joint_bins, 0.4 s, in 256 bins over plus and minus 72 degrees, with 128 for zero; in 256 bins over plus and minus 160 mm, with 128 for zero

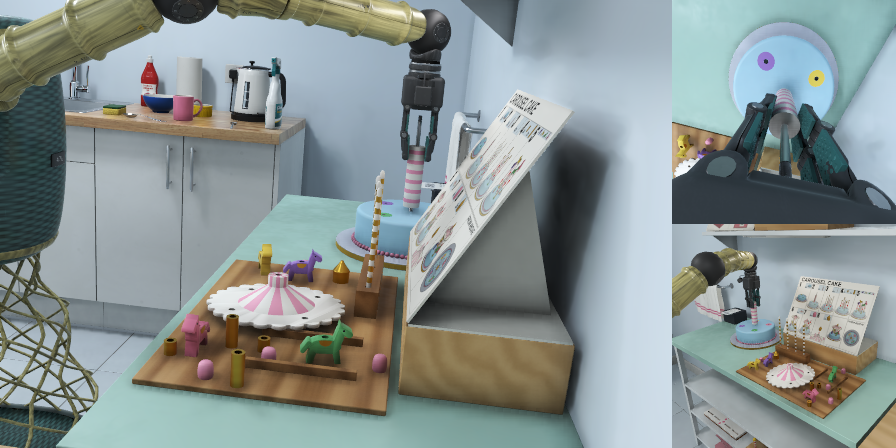R joints 120 7 50 54 -45 -82 -55, 951 -16 1050, 1 0 -100, 100 -3 1, 31. Torso joints 533. Base. Camera 852 -1409 1244, -4 97 -25, 100 6 8

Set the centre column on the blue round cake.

128 128 128 128 128 129 128 0 128 128 128 128
